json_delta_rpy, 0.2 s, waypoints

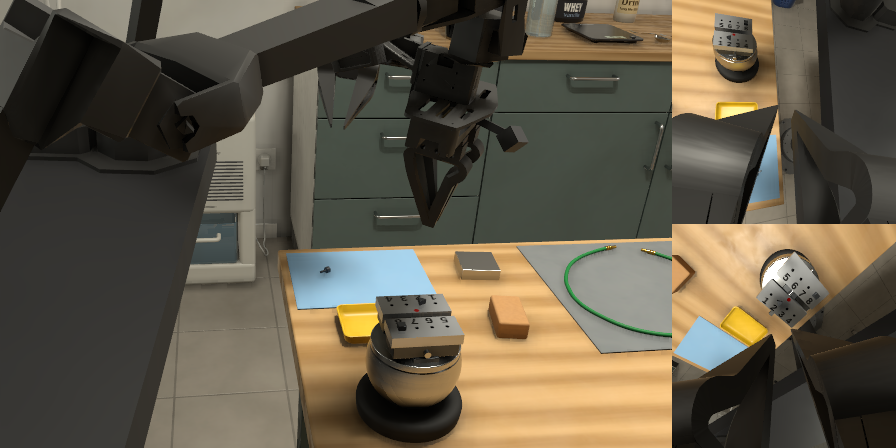R 436 -141 205, -12 3 -99, -43 -90 3, 15. L 365 25 231, -16 -66 -73, -98 16 7, 13. Camera 309 -712 473, 7 89 -44, 100 -5 5

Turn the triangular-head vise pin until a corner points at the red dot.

{"done": true}
